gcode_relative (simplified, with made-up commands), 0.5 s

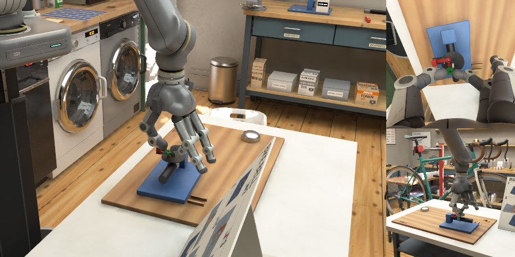R 619 56 966, 0 0 -100, 99 13 0, 10, tips 0 -19 158, 30 98 176, 0 14 160, -30 106 171. Camera 1243 -713 1478, -53 74 -42, 80 60 4

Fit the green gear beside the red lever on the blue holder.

G91 G1 X0.2 Y0.1 Z-7.0 A0.0 B0.0 C0.0 S0.0
